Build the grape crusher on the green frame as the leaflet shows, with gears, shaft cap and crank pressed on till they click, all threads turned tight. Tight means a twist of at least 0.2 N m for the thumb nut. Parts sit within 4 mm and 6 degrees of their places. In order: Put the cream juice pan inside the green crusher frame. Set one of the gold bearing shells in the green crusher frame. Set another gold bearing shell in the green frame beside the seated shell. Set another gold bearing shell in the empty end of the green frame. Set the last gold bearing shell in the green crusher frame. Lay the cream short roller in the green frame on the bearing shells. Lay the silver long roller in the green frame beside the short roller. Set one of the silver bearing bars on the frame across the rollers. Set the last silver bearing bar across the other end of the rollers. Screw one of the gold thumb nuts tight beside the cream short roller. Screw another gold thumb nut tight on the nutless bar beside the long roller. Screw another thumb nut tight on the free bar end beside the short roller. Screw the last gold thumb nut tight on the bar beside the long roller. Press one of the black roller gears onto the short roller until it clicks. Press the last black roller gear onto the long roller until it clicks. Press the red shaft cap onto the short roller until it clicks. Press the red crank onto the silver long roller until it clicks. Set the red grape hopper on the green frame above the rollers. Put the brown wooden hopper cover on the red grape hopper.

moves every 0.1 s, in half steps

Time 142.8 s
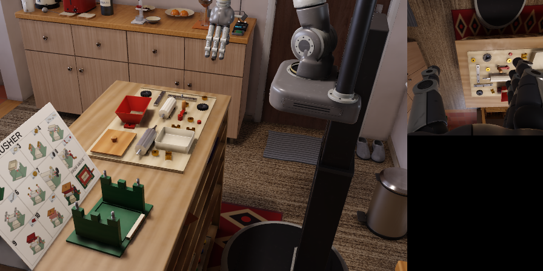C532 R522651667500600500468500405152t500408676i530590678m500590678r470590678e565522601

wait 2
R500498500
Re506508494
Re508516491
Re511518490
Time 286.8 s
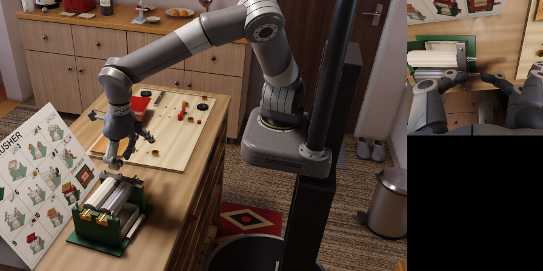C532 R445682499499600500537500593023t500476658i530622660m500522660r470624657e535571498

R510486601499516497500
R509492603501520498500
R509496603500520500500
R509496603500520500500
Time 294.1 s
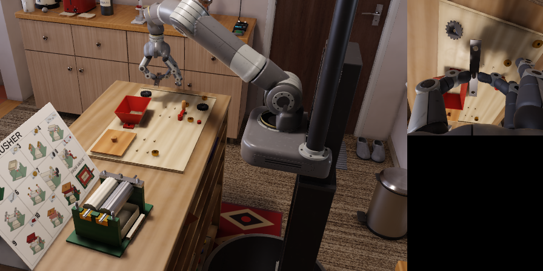C532 R455686657501600500600499503012t500480659i530595676m500515661r470595676e490594570

R487470397498450499500
R488476395498448499500
R486480394498444499500
R486482394498442499500e537454438
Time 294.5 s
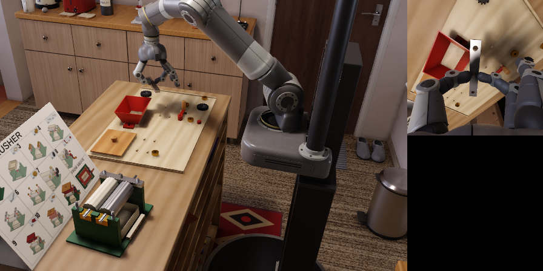C532 R452682636501600500592499539012t500480659i530595676m500515661r470595676e498581555

R487484397498440499500
R487486397498438499500
R487486400498438499500
R488488402498438499500
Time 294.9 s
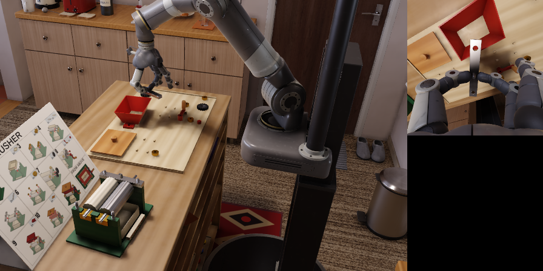C532 R450679611501600501559499581012t500480659i530595676m500515661r470595676e508571544

R487488404498438499500
R488490407498438499500
R488490410498440499500
R488490410498440499500
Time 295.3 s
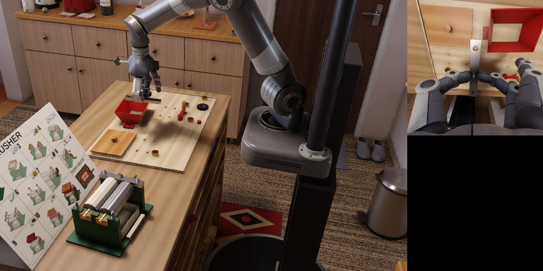C532 R447677590501600501515499599012t500480659i530595676m500515661r470595676e518564539

R488490410498438499500
R488492410497438501500
R489492412497440501500
R490494415498440499500
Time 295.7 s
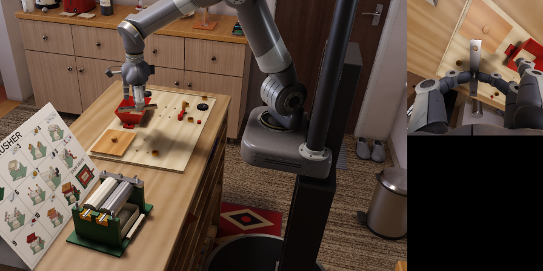C532 R445675570501600500467500594012t500480659i530595676m500515661r470595676e525561537

R489494412498438499500
R487494411498438499500
R489494412499438502500
R489494412499438502500
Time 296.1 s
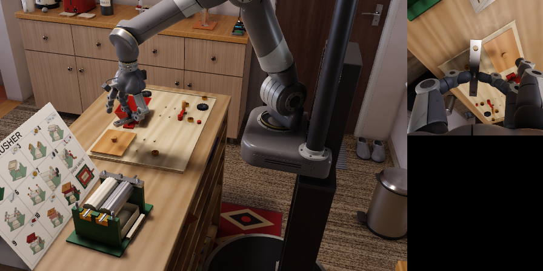C532 R443675550500600500426500568012t500480659i530595676m500515661r470595676e528559535

R491494413498440499500
R488496410498440499500e499502478
R488496410499438502500
R489496408500438500500t500512492i500499500m500483490
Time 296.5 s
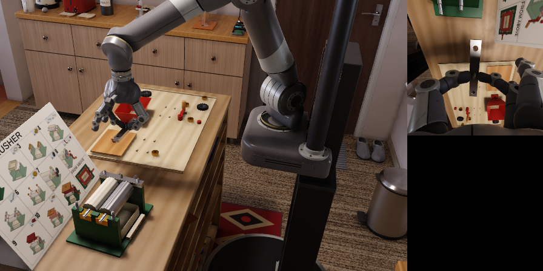C532 R441674530500600500403500526012t500480659i530595676m500515661r470595676e529560531

R488494410498438499500
R487496408498440499500
R487498404499440502500
R489498401499438502500
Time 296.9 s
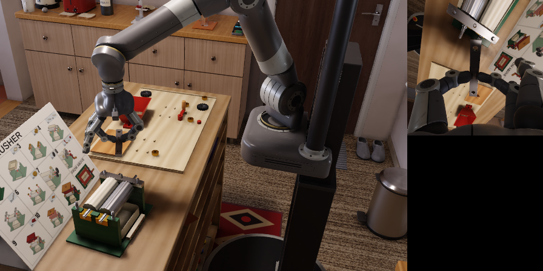C532 R438674511500600500401501484012t500480659i530594677m500515661r470595676e526562526

R489498401498438499500
R487498400498440499500
R485498396499440502500
R486500394499442502500
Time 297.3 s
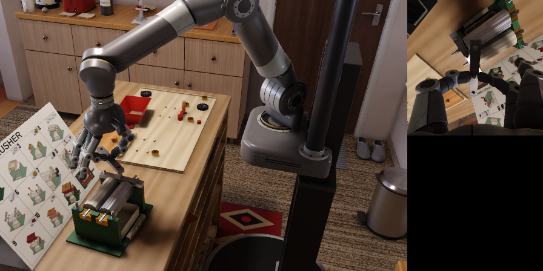C532 R436673485500600501424501435012t500480659i530594677m500515661r470595676e521566520

R488502395499446502500e473532459
R487504397499450502500
R488506395498452499500
R487514400498454499500
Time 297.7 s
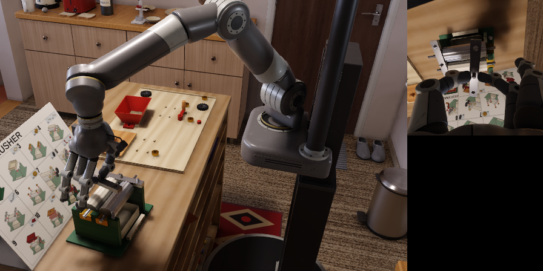C532 R433675461501600500455501411012t500480659i530594677m500515661r470595676e515575511

R488524410499462502500
R494534443499476502500
R498538480
R499524502
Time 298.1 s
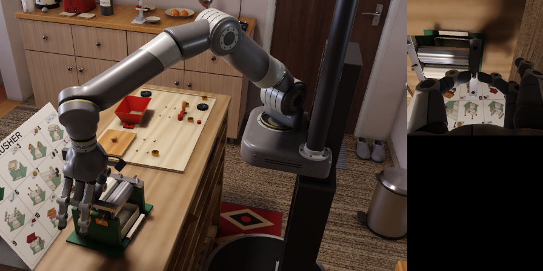C532 R432682451501600501469501405012t500480659i530594677m500515661r470595676e509583504

hold
hold
hold
R499498502
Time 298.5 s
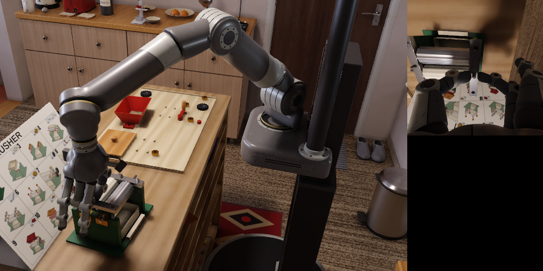C532 R432683451500600500468500405012t500480659i530594677m500515661r470595676e509583505

hold
R499504502502500501500
R498516503502500504500
R498524503504500505500
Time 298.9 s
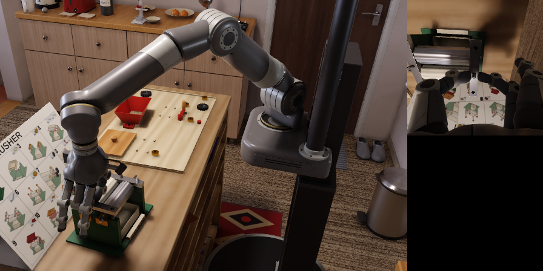C532 R432686452499600502468501405012t500480659i530594677m500515661r470595676e509584504

R501526503
R500524500
R500522500
R500514500
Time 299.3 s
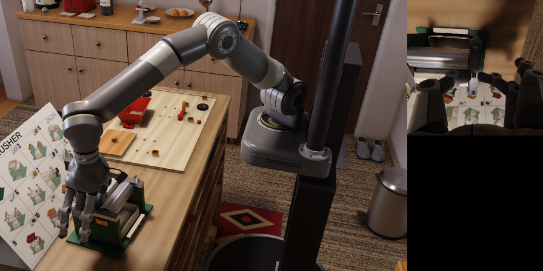C532 R431691452498600502468502405012t500480659i530594677m500515661r470595676e508585503

hold
R502504501
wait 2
R502506501t500506496m500491496
Rt500501500m500499500
Rt500498500m500501500
